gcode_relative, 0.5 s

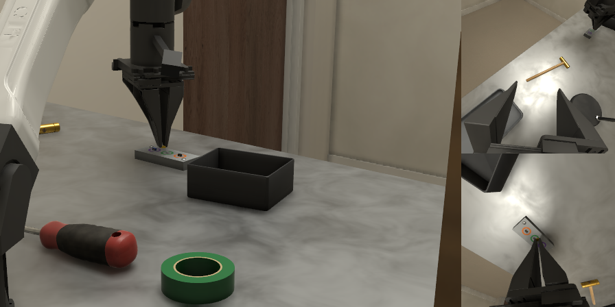R 444 -79 33, 0 3 -100, -92 38 1, 5. L 369 315 118, 58 -50 -65, -72 -68 -12, 75. Camera -179 -813 291, 69 67 -28, 70 -71 2

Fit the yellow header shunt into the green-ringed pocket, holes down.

T1 G91 G1 X-1.4 Y-0.6 Z-7.7 A-0.5 B0.9 C0.0 S0.0
